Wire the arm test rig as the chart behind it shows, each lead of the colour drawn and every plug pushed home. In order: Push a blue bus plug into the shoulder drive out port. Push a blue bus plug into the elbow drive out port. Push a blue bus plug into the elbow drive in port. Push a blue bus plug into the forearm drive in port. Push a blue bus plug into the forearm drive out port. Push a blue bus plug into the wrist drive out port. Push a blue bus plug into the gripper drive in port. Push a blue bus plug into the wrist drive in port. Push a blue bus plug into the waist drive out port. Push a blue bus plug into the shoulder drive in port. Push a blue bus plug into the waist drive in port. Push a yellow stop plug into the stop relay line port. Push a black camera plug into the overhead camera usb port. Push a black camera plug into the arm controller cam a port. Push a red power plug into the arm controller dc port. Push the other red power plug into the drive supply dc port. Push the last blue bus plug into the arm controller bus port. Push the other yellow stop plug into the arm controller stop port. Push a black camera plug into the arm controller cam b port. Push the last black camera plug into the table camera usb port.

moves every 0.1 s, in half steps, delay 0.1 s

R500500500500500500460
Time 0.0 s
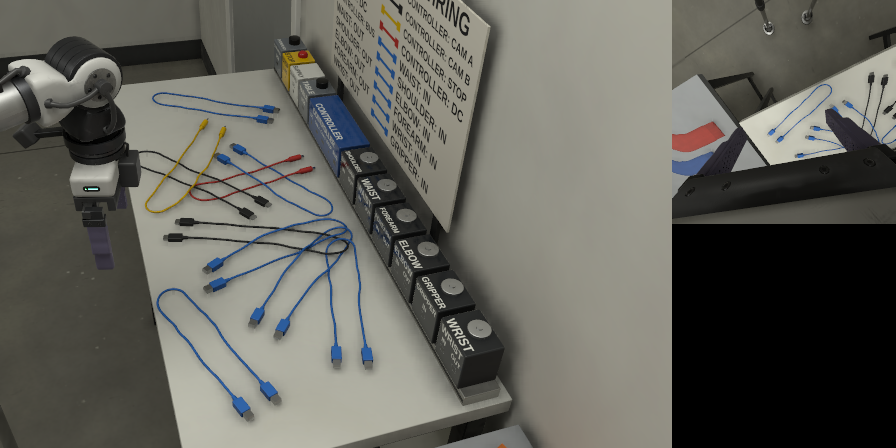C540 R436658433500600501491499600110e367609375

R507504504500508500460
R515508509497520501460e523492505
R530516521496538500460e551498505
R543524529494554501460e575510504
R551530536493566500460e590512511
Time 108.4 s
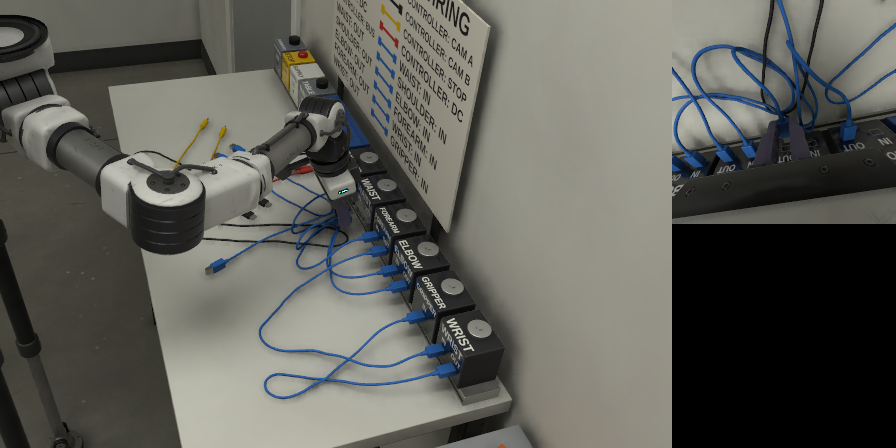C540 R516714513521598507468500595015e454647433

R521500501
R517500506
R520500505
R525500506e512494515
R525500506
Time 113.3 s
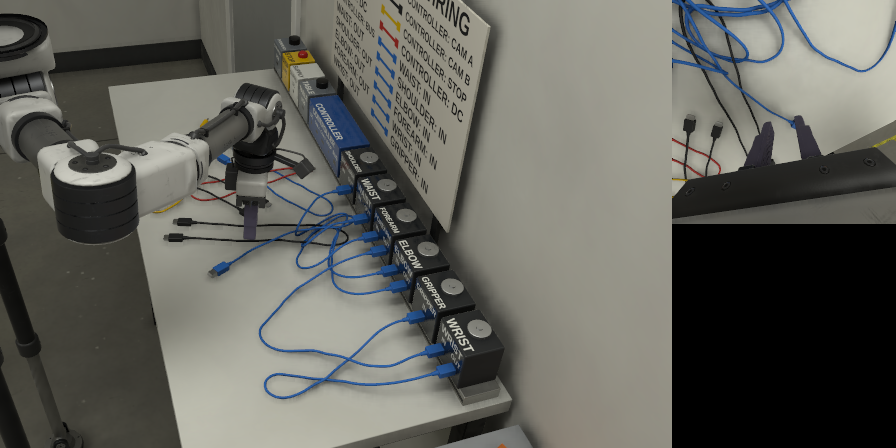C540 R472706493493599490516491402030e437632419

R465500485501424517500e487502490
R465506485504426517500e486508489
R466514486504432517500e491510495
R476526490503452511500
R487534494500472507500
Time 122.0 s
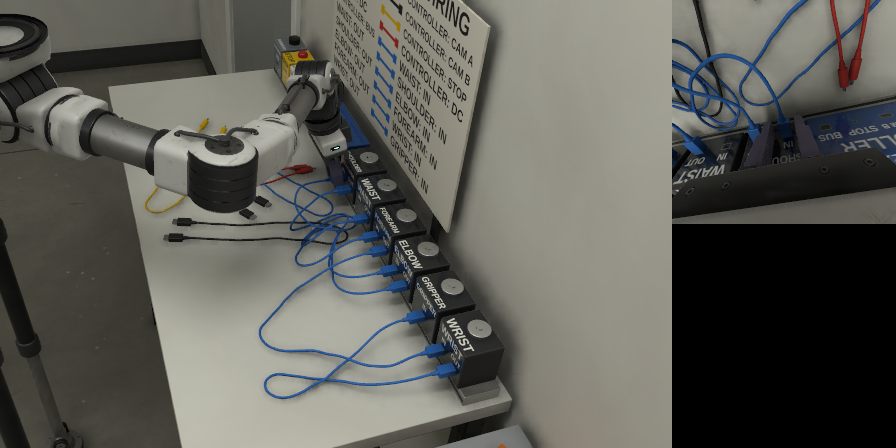C540 R511714545521597507468500595030e469647455

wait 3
R493480496
R483462494499498502500
R453456492499488502500
R424468498495472504500e489476479
R419484509492450505500
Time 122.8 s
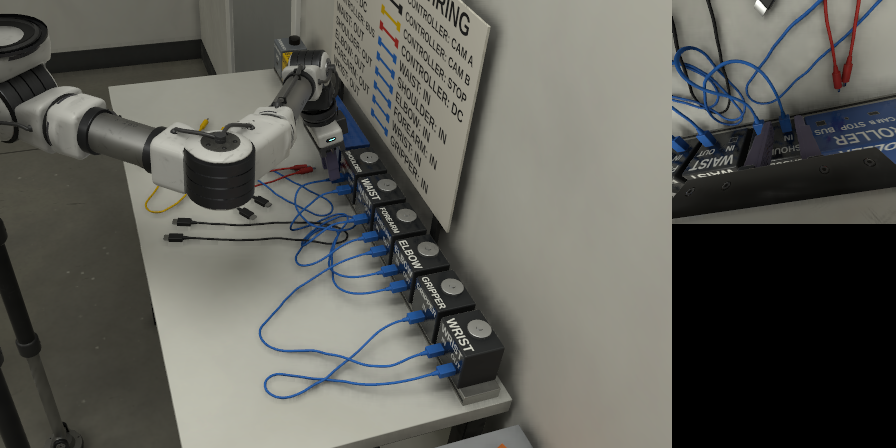C540 R505708544520598507463501593030e467644452

R428494526490432505500
R436500535490422508500e510492522
R436500538490420508500
R437500537493420507500
R436498535496420507500e511500523
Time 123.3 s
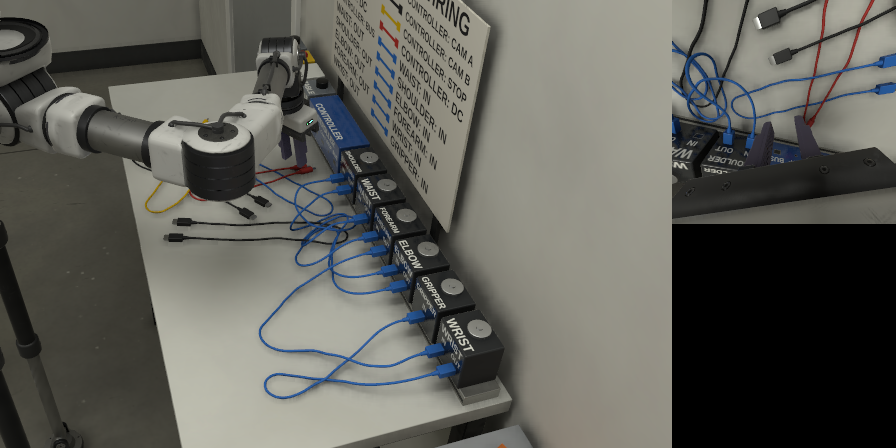C540 R487706550510599509417504555030e469642456

R437502534497422505500
R437500537500422504500
R437502537501420506500
R437500537503420507500e511512528
R436500535504420505500e512510531
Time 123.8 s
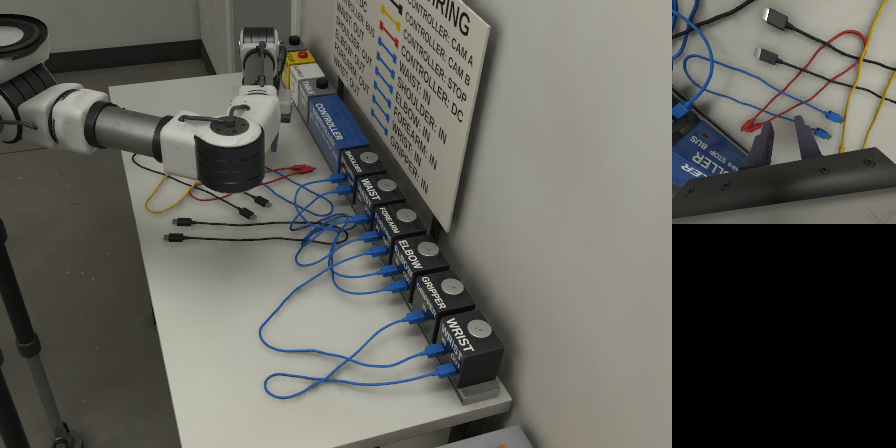C540 R472706559498599511401500489030e472644463

R436500535507422504500e511510532
R438506535510424504500
R445510532510430504500
R460524522508448503500
R477534514504470500500
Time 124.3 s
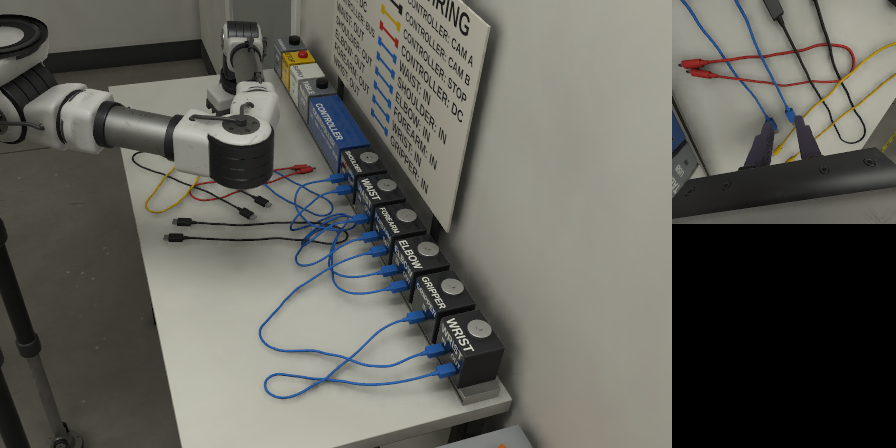C540 R457707568487598513427500432030e474649470

R490528505502488501500
hold
hold
hold
hold
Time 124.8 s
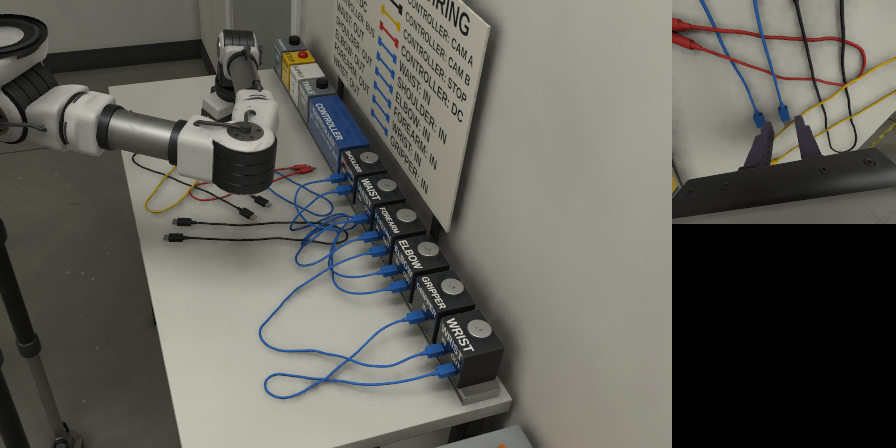C540 R455712569486598513433500426030e474652471

R499514502
R498528503
R494546506e500518507
R493552507e500520507
R493548507e500520507
R494536506
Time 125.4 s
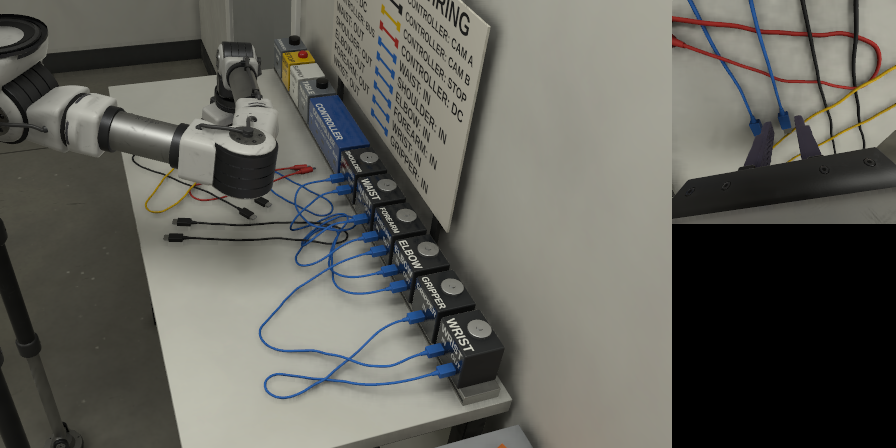C540 R454719570486598513433500426030e474655472

hold
R500506500
hold
hold
R500502500502500501470
hold
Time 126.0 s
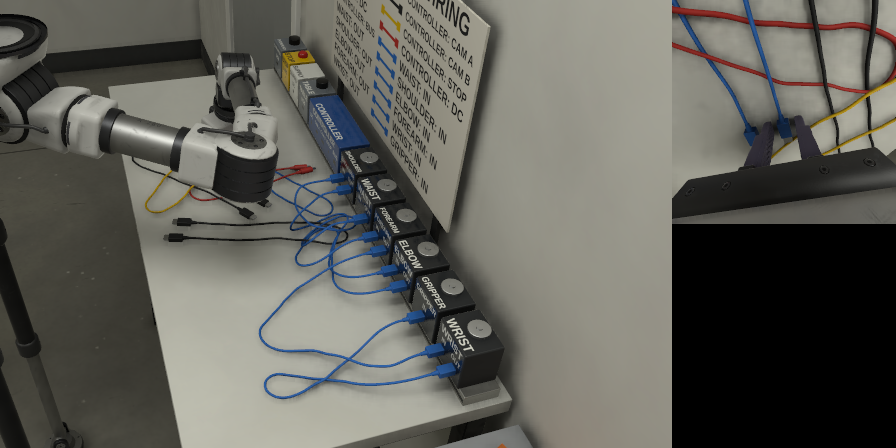C540 R453724570485598513433500426030e474657473

R500502500500500500500
hold
hold
hold
R503492499
R505472496
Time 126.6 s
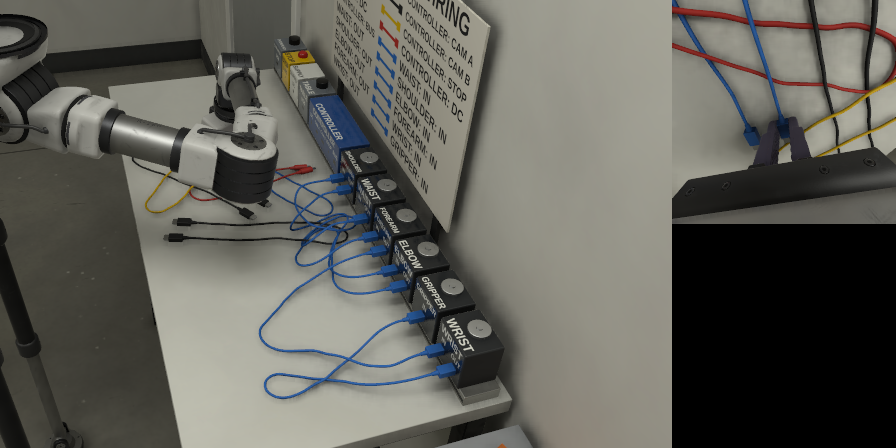C540 R453724570485598513433500426015e474657473

R514446485
R526422474500502500500e496456465
R541422460498518499500
R556440448492544497500
R563466440489564498500
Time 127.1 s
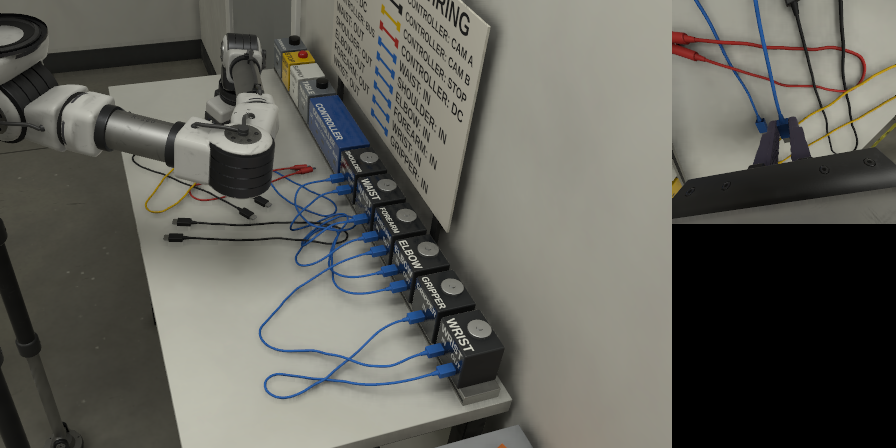C540 R459709564487598514427500431015e472648464

R565482441489574498500e482470446
R562490442493578496500e479474447
R562492442494578494500e477476453
R562496442496578495500e477482453
R562498442498578496500e476486459
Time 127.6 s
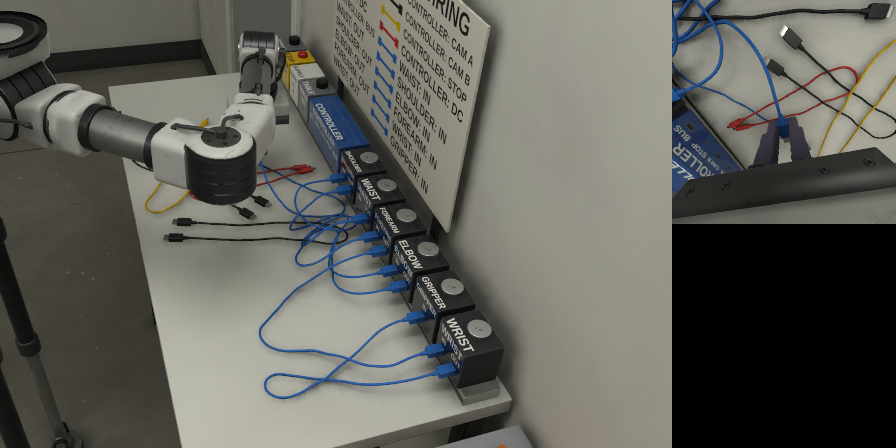C540 R475705550499599512401500489015e467643451

R563498445499578494500e477486457
R559506442500578496500e476498459
R564502443503578495500e477496465
R562510442504576493500e475500461
R562510442505576491500
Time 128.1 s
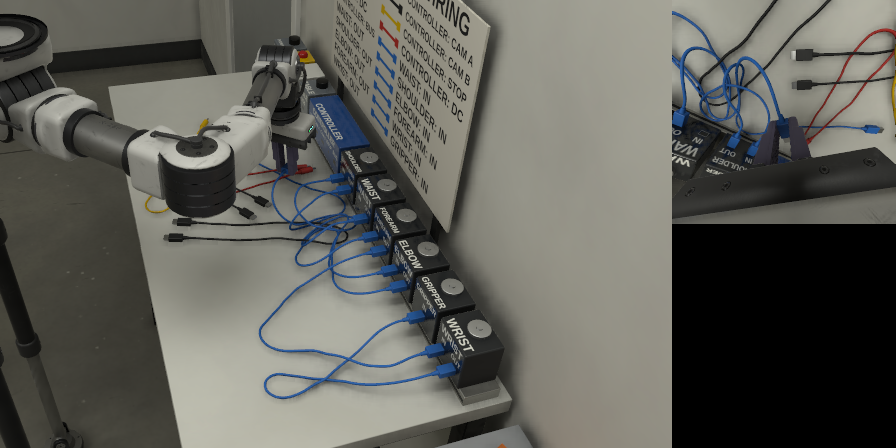C540 R491705535509599509416503554015e461641441

R562510442508578491500
R563514447511574493500
R566526458510564495500e489522484
R561534474508546495500
R549536493
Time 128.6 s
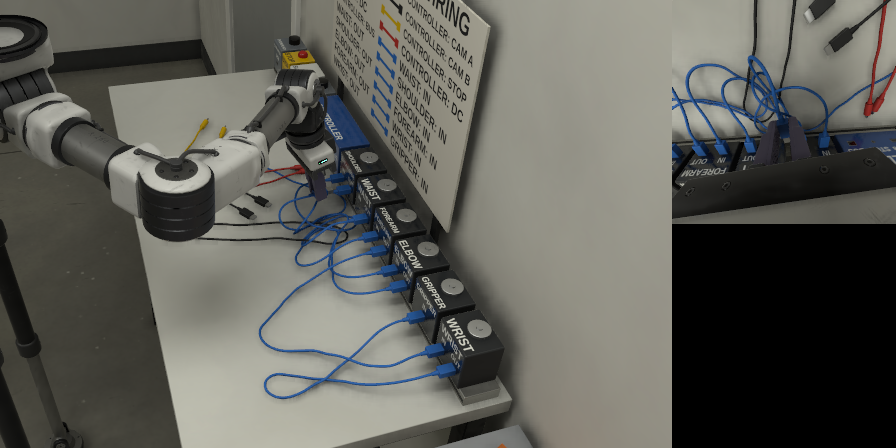C540 R506710523520598507462501593015e457646436

R530528505501506498500
R513514506
hold
hold
hold
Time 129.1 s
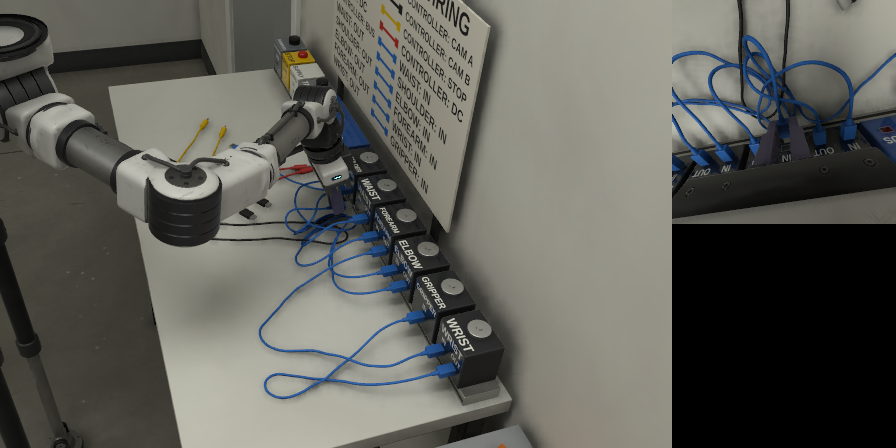C540 R512714523521597507468500595015e458648438

hold
R510500495502500497500
R521500492504500493500
R525500494
R521500501
R520500505e508494510
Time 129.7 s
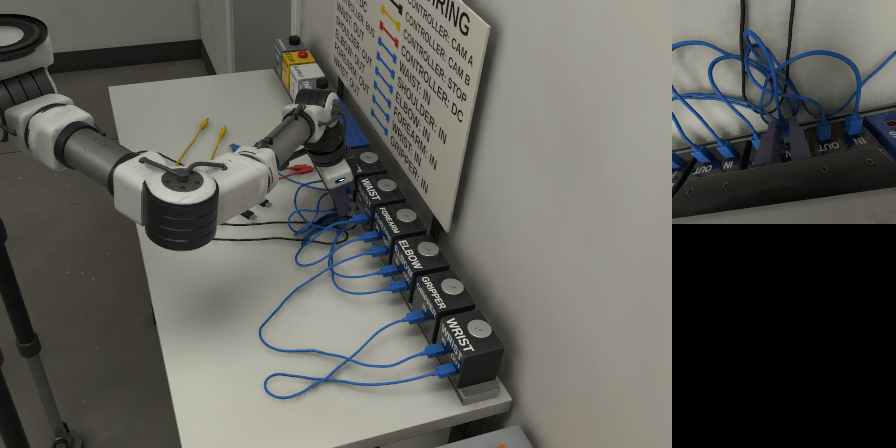C540 R515714522524597509468499595015e458649437

R519500507
R522500506
R522500506
R522500506
R517500503
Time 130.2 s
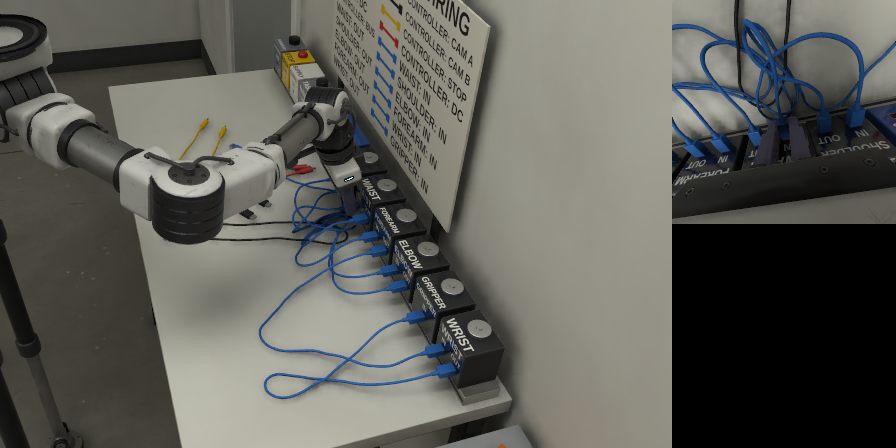C540 R518714523523597508468500595015e460648440

hold
hold
R506500499
R499500497
R499500497500502496500
hold
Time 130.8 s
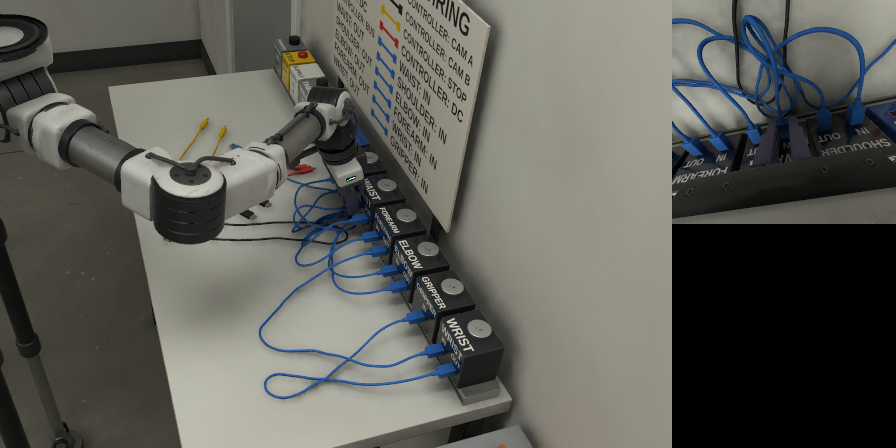C540 R519714523524597509468499595015e459649439

hold
R499500497500500500515
hold
hold
hold
hold
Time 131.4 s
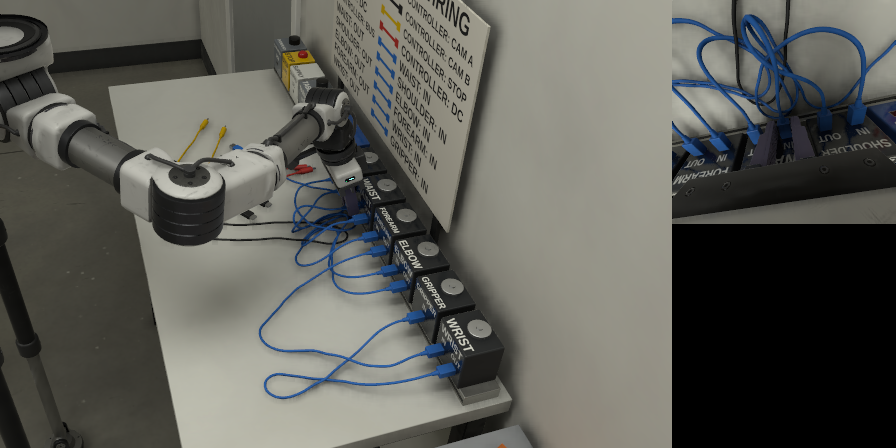C540 R518714523524597509468500595030e459649439

hold
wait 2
R494480499
R483464497
R453456499500496500500e488472481
R428466510497490501500e486472482
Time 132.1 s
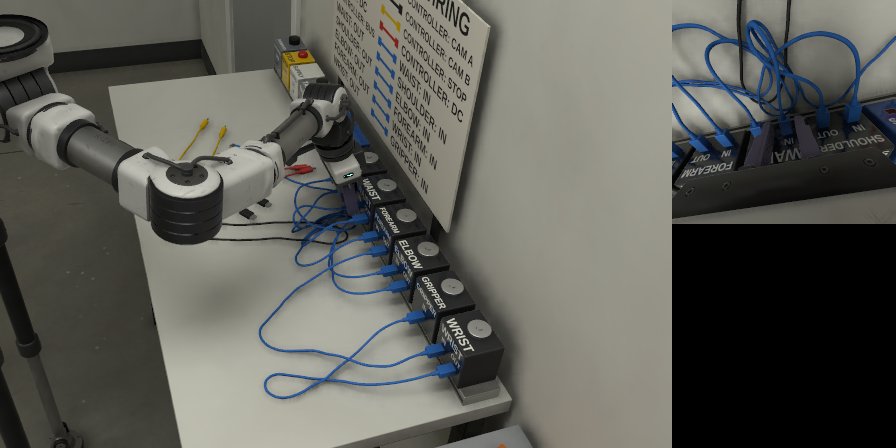C540 R516710522524597509468500595030e458646437

R415480539496482502500e499480497
R417492566496474502500e519492526
R421498585498470503500e533494546
R420502587497468505500e536496553
R420500587498468503500
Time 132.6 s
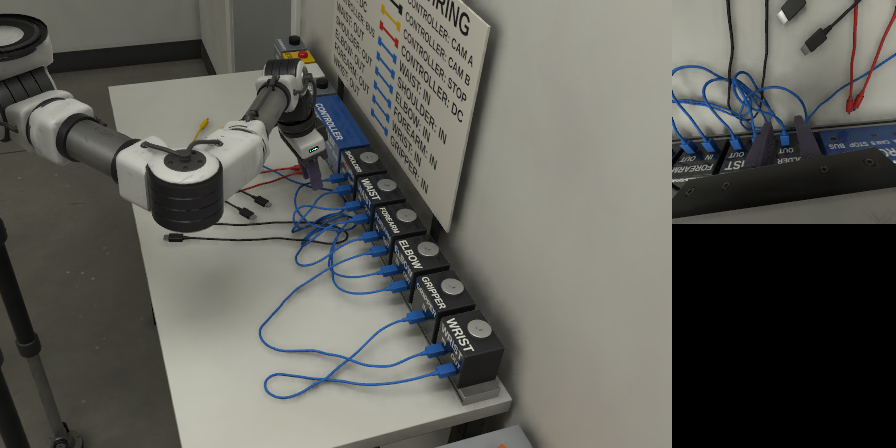C540 R496706536521597510451501587030e462643443

R420500587498468503500
R422498588498470503500
R423500586498470503500e537496577
R423500586499468502500e534498582
R423500586499468502500e531498583
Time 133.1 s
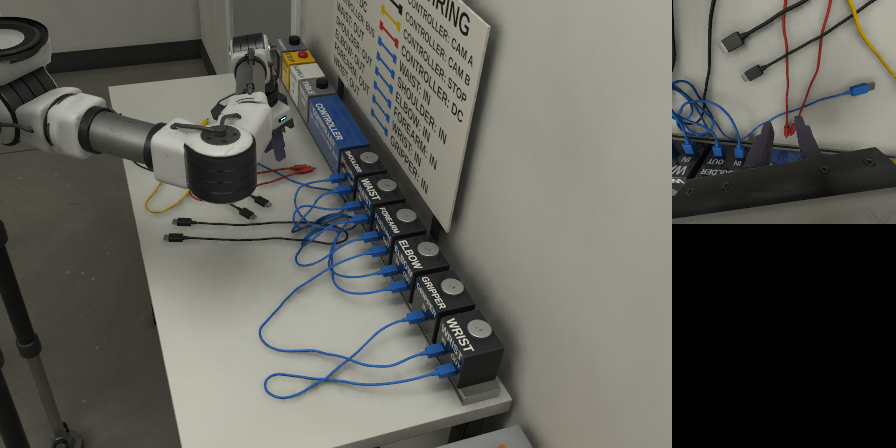C540 R477706557515598513429502570030e471642461

R420502587499468502500e528504592
R423500586501470503500e522500594
R423498586501470503500
R423498586502470501500
R420498587502468501500
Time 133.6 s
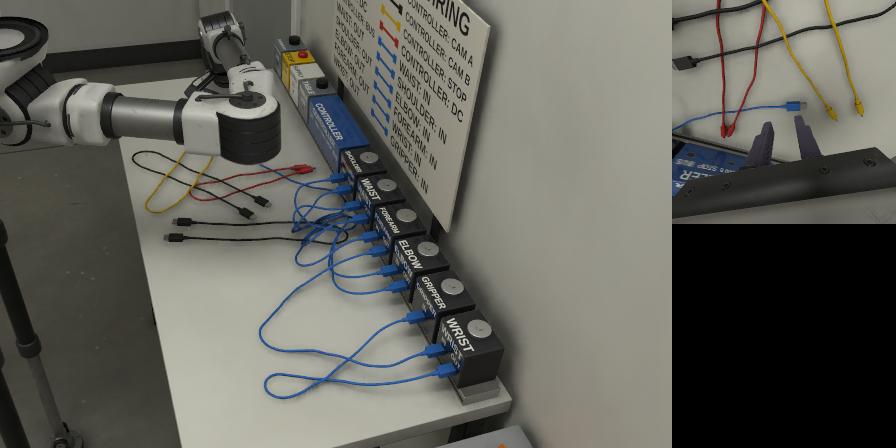C540 R457706579510598516413501549030e477643485

R421502585502468501500e501506604
R425508583502470501500e497506599
R433516574502472501500e492506589
R454528552502482501500
R476530527502490501500
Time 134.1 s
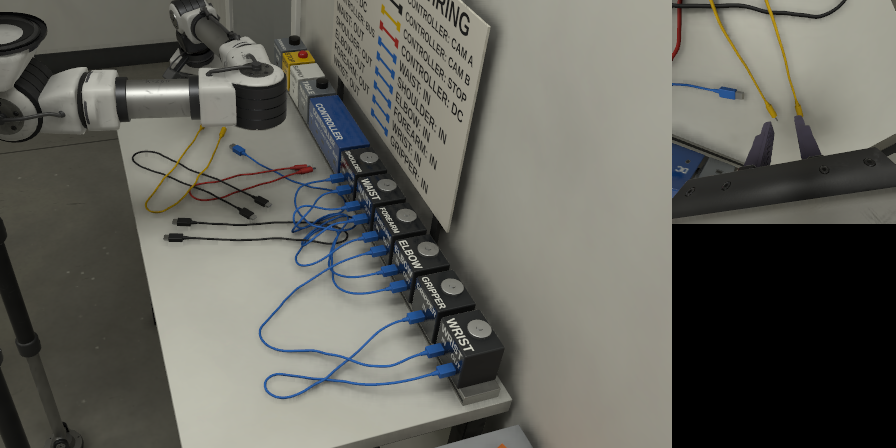C540 R439708599505598518403500525030e476645508

R491522511
hold
R502500501501500498500
hold
hold
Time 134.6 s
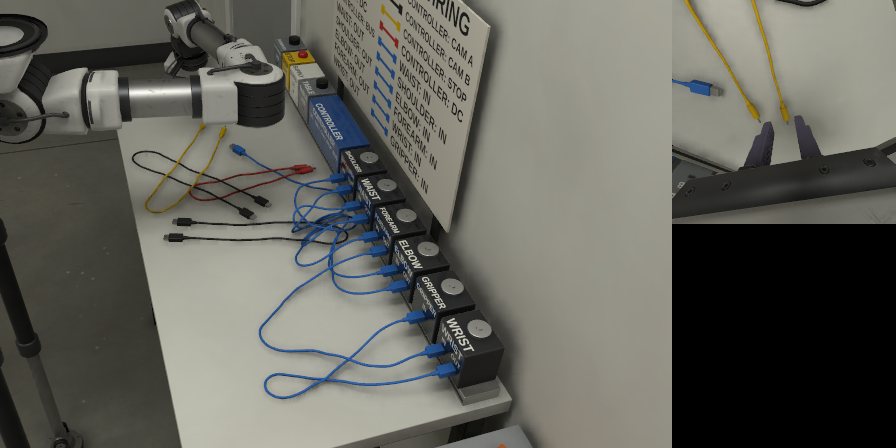C540 R437712601505598519403500523030e476647509

R501514503
R501530506
R501546510
R501552510
R501546510e497520508
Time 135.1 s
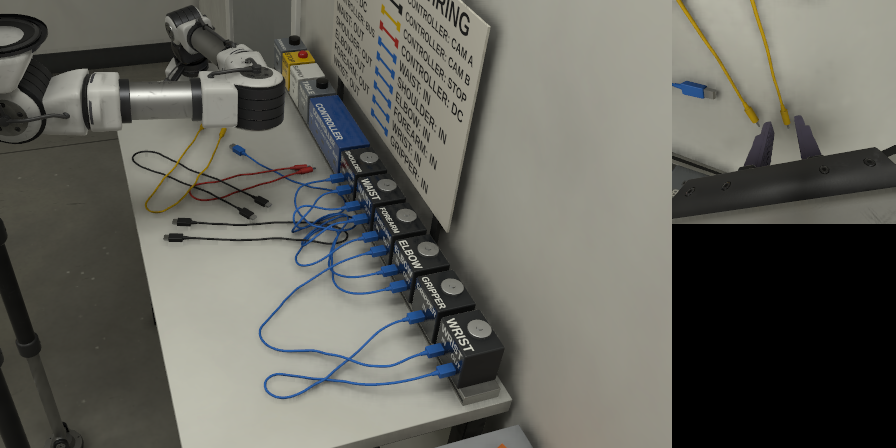C540 R437718603505598519403500523030e475652511

R501534506
R500518504
hold
R502502501
hold
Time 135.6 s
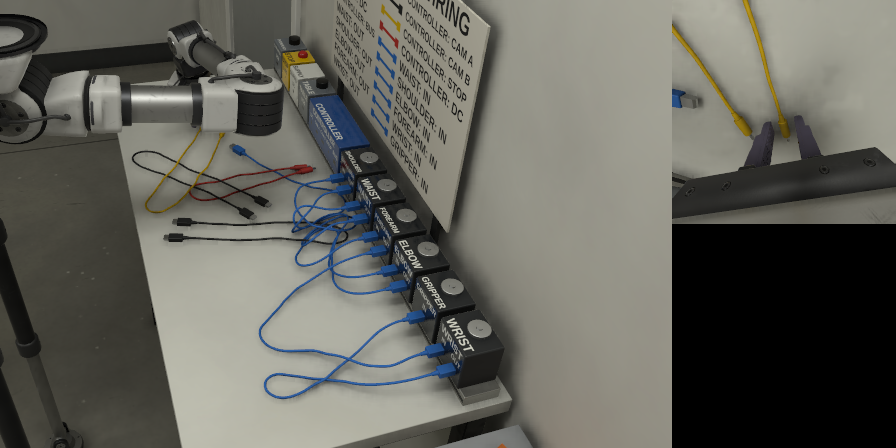C540 R437724604505598519403500523030e475654512

hold
R502502501500502500470
hold
hold
hold
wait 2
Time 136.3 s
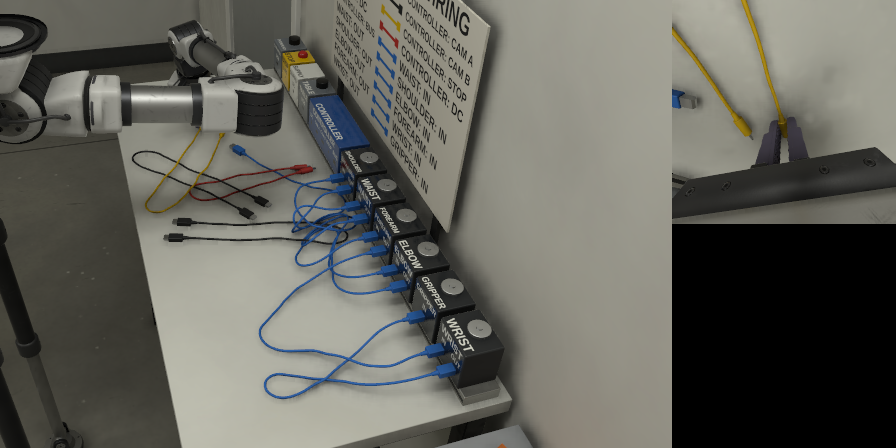C540 R437724604504598519403500523011e475654512

R501492498
R500476496
R503452502
R510430514e501464506
R524428534499510502500e498456522
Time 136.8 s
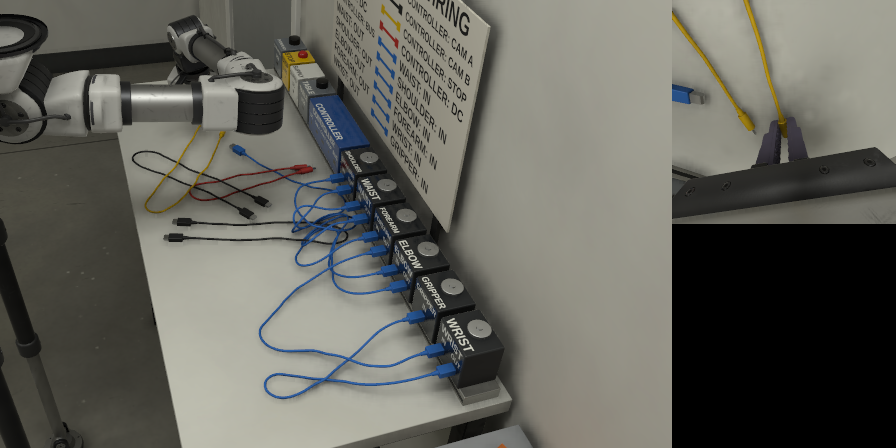C540 R438718604505598519403500524011e475650512

R538440556499528502500e492464544
R549464573497546501500
R554484580498560499500
R555500581499568497500
R556502584501570498500e468500579
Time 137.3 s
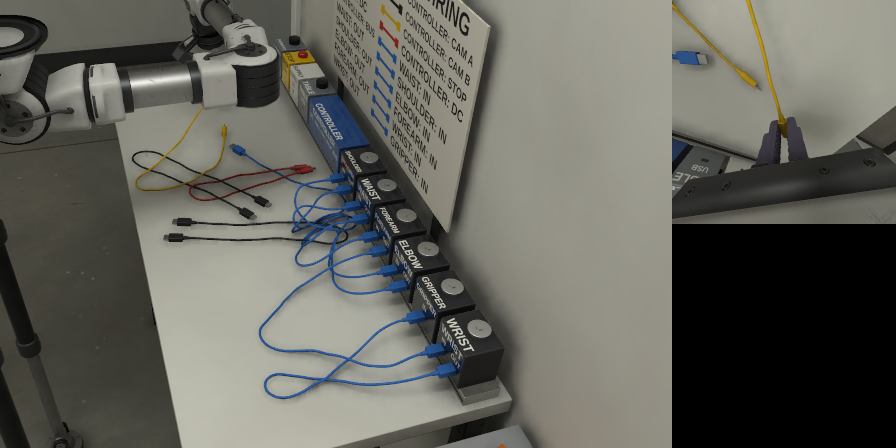C540 R448707619510598515416500554011e471645526

R557504582504570498500e465498579
R557504582505570496500e458498580
R557510575504562493500
R559522565503548495500
R552532546505532496500
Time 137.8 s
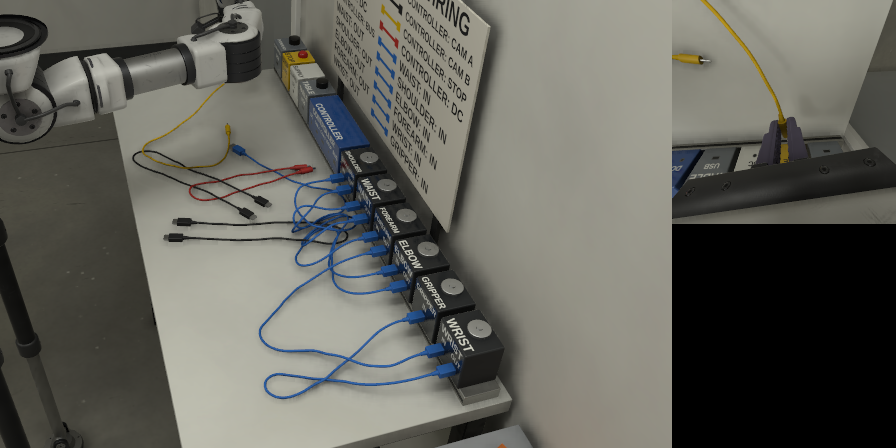C540 R462709639519598508459501591011e460646546

R543534526
R526524511
R512514503
R503504502500500500500
hold
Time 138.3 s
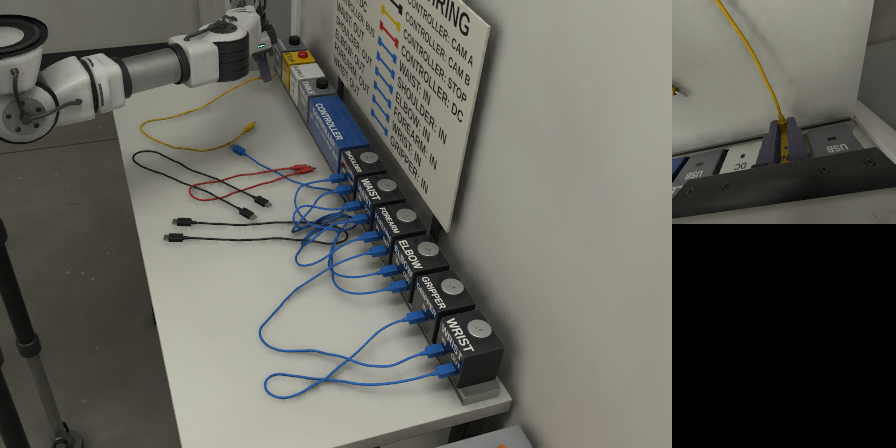C540 R470715644521597508468500595011e458650549

hold
hold
hold
hold
hold
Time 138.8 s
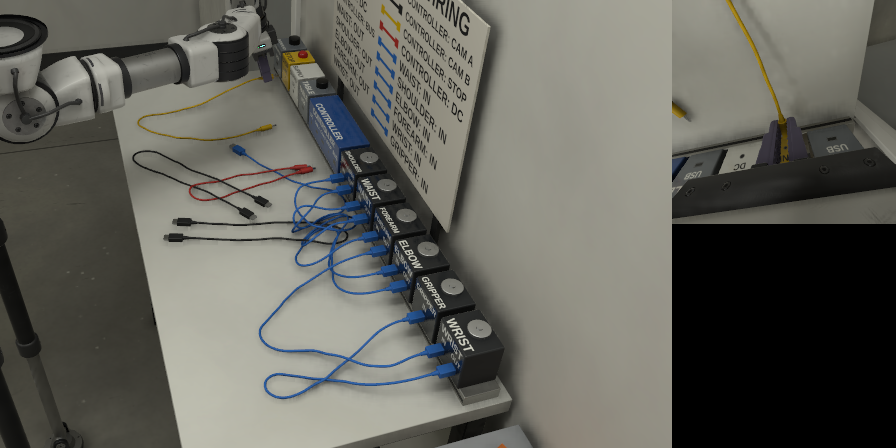C540 R470715644521598507468500595011e458650549

R510500495
R521500492
R525500494
R521500501
R518500504
R519500507
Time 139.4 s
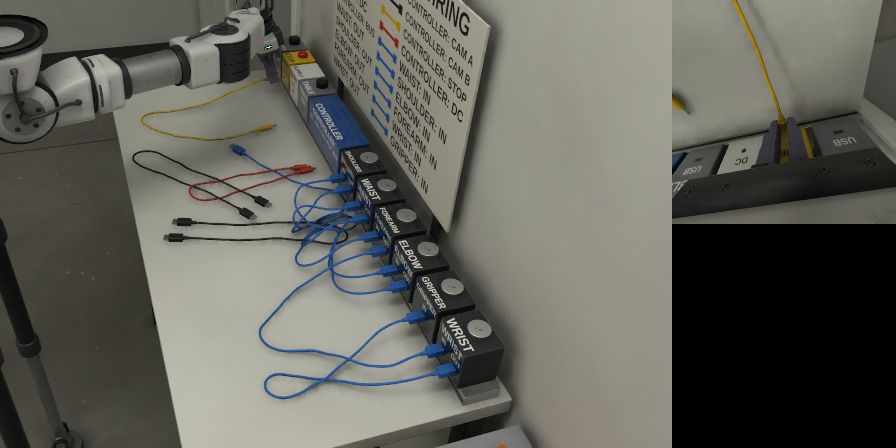C540 R474715643520598507468500595011e458650548

R524500508e492494509
R524500508
R520500505
hold
hold
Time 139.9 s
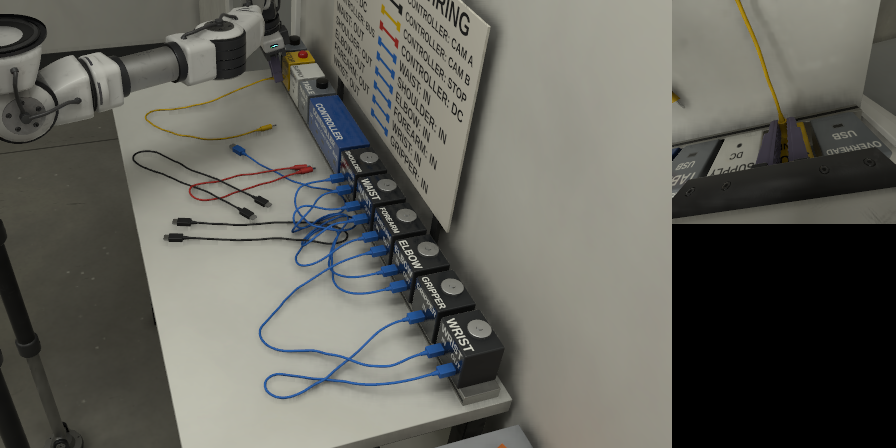C540 R477714644520598507468500595011e457650550

hold
R504500500
R499500497
R498500496
hold
hold
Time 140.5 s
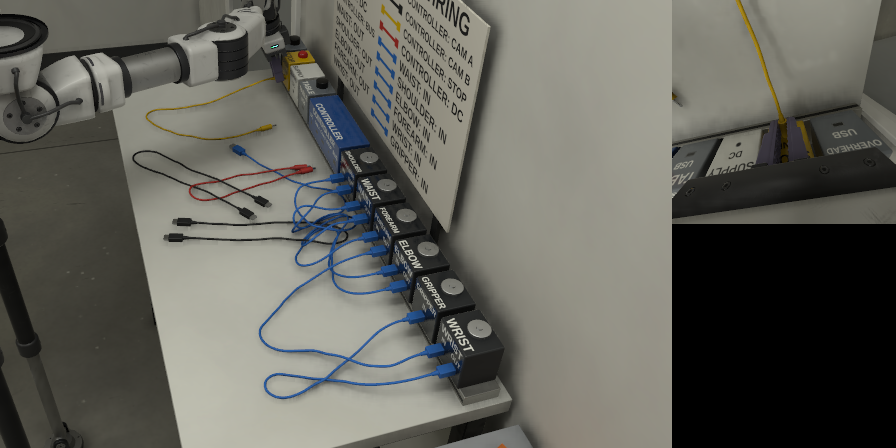C540 R477715644521598508468499595011e457649549

R499500497498502499520
hold
hold
R498498499
hold
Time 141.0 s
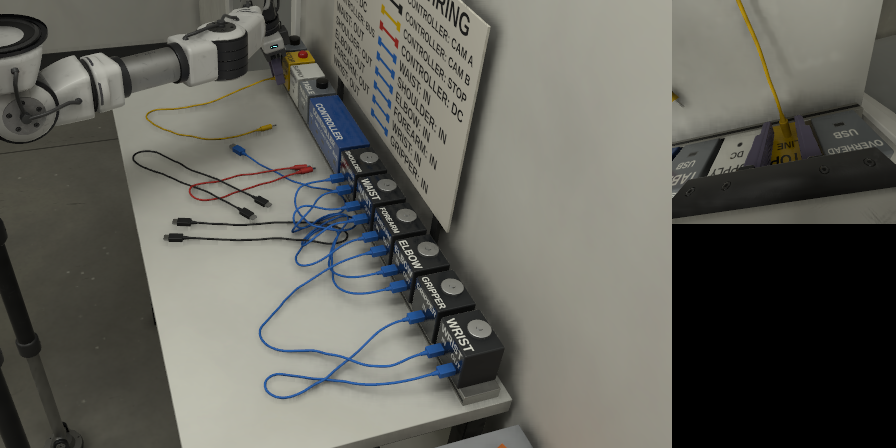C540 R477714644521597507468500595031e457649549

hold
hold
hold
R492482497
R485462491
R466454467499502502500
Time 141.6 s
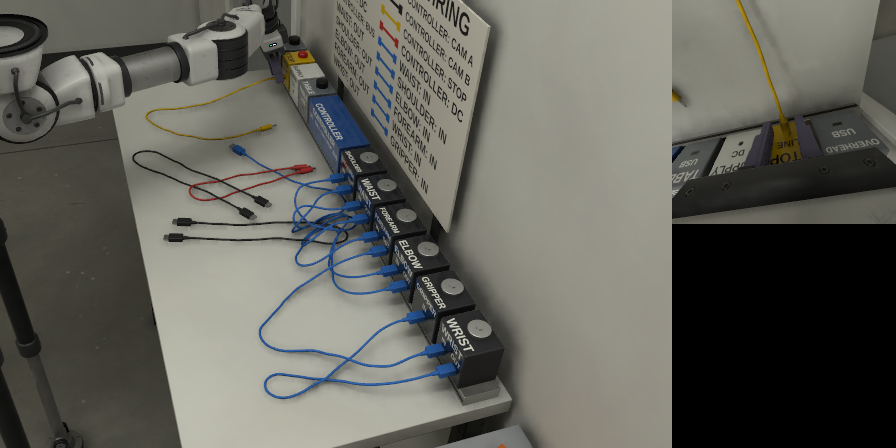C540 R475711643521597507468500595031e458648549

R455466439499508502500e542476444
R470482411499514502500e552482419
R495494391501518503500
R511500380500522504500
R513502376500522504500
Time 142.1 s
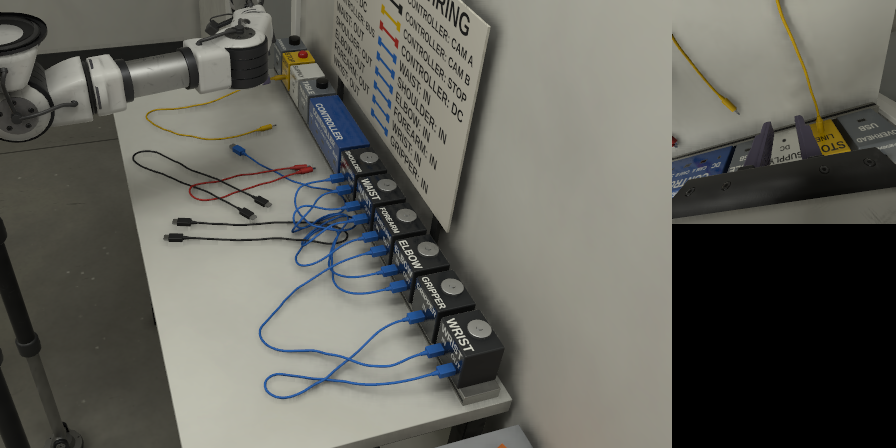C540 R471706622521598505479499598031e470645528

R515502377498522503500
R514502379499522502500
R514502379499524502500
R515502377499524502500
R515502377498524503500
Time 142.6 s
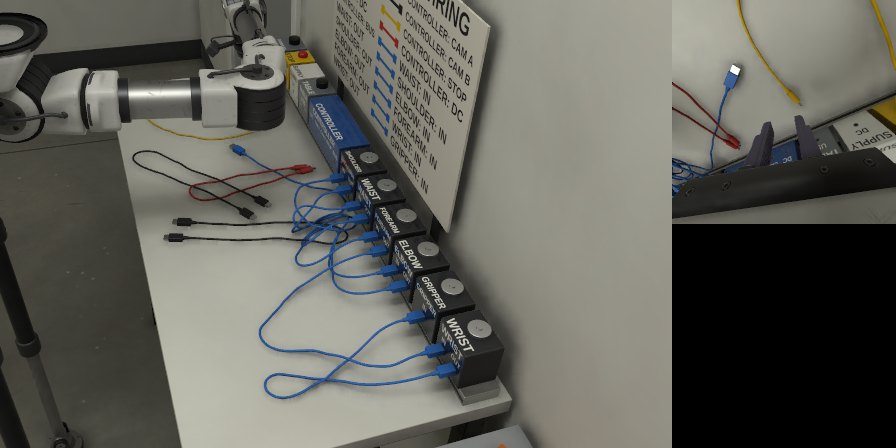C540 R474706592520598502498499600031e477648501

R512502378498522503500
R512502378499522502500
R515500377499522502500
R515500377497524501500
R514502379497524501500
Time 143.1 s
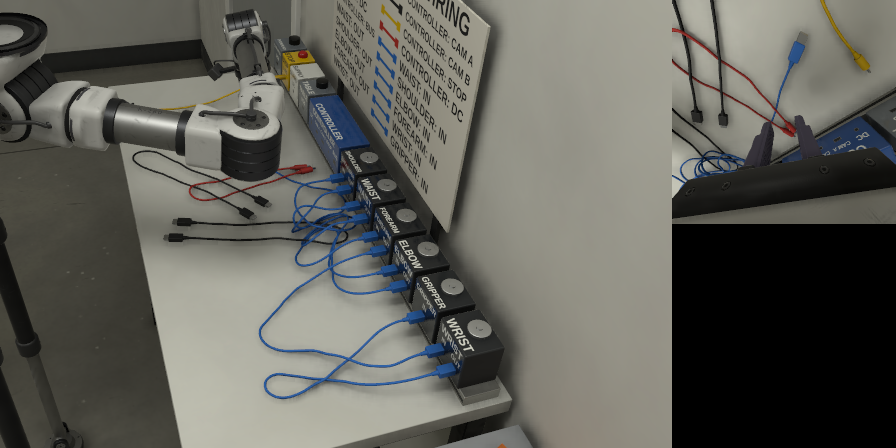C540 R477706562519598498518499598031e475651473

R514502379499522502500
R514500379499522502500
R514500379499522502500
R513500381498522499500
R513500381498522499500
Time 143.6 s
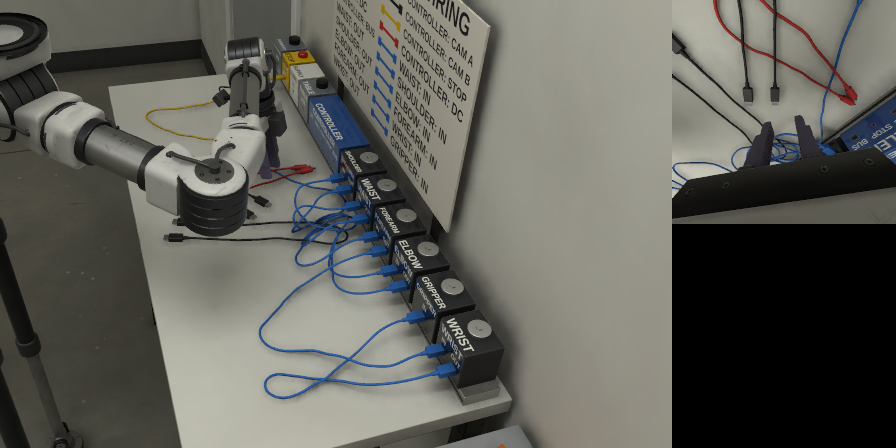C540 R480706532517598494536499593031e463654445

R511500380497522501500
R514500379497522501500
R513500381498522499500
R513500384498522499500
R511500391498520499500
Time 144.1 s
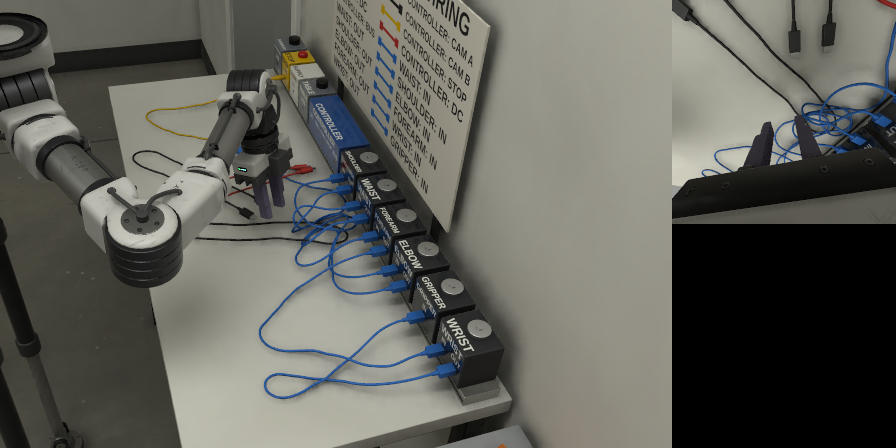C540 R483706502517598490553500585031e443656423

R509500414498516499500
R507500439498512499500
R504500467
hold
hold
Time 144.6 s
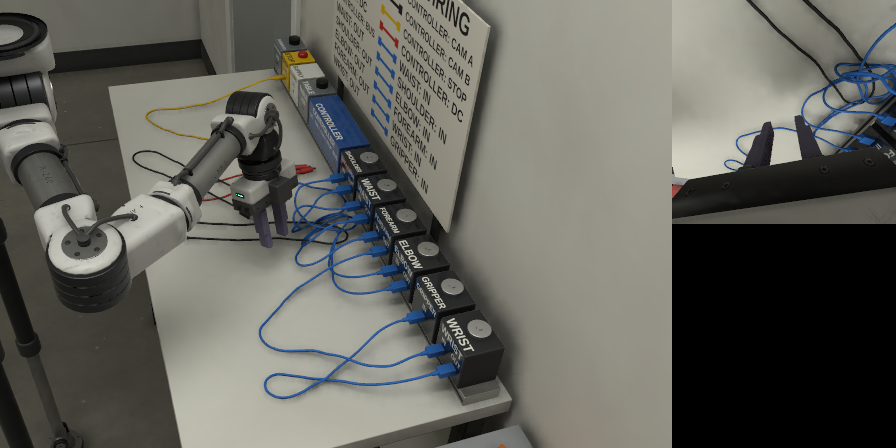C540 R485706488516598488560500580031e432656416

hold
B499501500
B499507500
B498514500
B497523500
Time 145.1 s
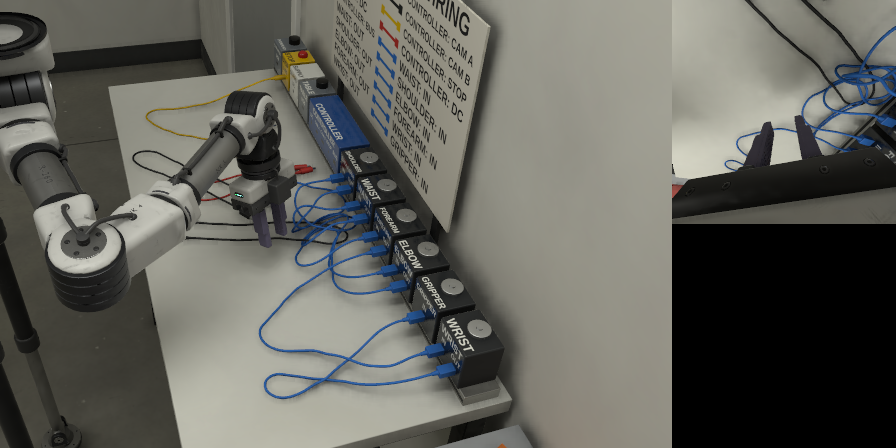C540 R484706490516598488560500580031e431656418

B496529500
B496535500
B496539500
B495542501
B495543501
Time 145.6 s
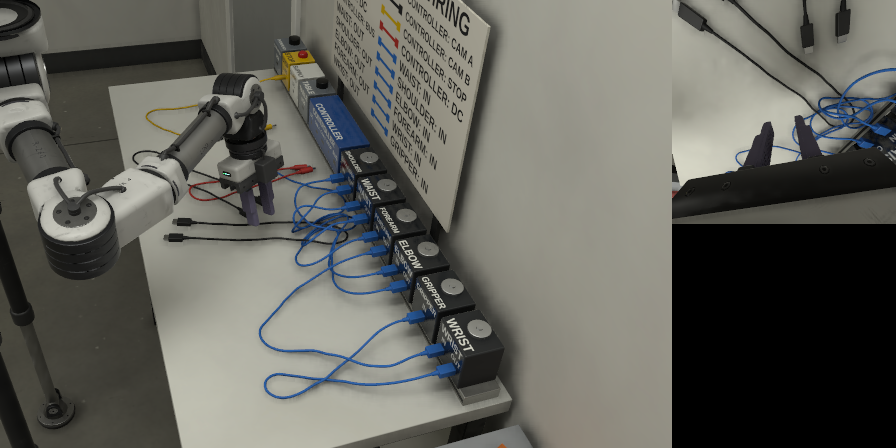C540 R476706506516598488560500580031e424656434

B495543500
B496540500
B496536500
B496530501
B497524500
